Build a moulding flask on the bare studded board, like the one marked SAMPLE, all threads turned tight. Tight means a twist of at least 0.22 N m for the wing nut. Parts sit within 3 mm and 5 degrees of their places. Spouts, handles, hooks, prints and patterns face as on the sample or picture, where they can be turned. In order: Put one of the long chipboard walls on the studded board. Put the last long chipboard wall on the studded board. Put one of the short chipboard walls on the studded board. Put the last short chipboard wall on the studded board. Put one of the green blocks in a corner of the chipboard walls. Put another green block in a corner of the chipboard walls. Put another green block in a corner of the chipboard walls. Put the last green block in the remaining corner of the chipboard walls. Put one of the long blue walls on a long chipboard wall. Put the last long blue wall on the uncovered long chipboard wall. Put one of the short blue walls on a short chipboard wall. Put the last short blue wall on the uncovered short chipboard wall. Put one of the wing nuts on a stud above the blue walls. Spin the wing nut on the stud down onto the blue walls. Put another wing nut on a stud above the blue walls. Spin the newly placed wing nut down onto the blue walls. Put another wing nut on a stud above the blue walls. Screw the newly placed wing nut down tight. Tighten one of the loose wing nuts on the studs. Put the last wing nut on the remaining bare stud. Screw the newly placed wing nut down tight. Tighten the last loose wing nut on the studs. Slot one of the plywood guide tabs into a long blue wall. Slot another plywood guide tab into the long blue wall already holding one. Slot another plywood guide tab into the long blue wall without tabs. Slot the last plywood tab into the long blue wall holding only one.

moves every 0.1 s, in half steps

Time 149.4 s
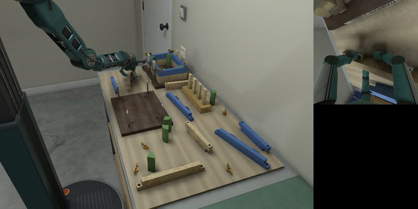C534 R458667574498588547456541420045t500469653i527516653m473515653e421600480

hold
Rt500506500i495497500m505497500
Rt500511500i490494500m510494500
Rt500512500i489494500m508495500
Rt500506500i495497500m501499500
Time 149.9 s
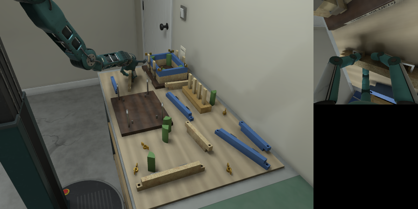C534 R458667575498588547456541420028t500478653i519511653m480512653e421600480

R500500500t500504497i493496495m508495495
Rt500511493i485491490m518489489
Rt500516490i480488485m525486484
Rt500513493i483490489m523487486
